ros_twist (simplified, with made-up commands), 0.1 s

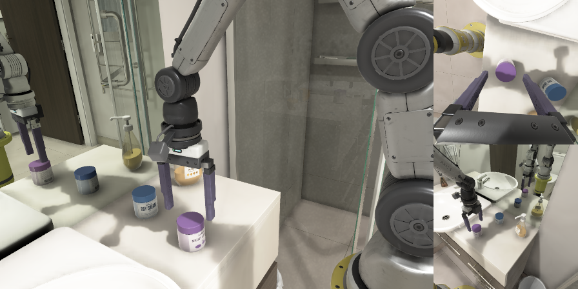R 333 -130 87, 0 0 -100, 97 -26 0, 80. Camera 166 363 429, 20 -90 -38, -98 -19 -4

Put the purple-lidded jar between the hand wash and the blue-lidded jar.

twist: {linear: {x: -0.002, y: 0.003, z: -0.081}, angular: {x: 0.00, y: 0.00, z: 0.00}}
gripper: {position: 0.080}
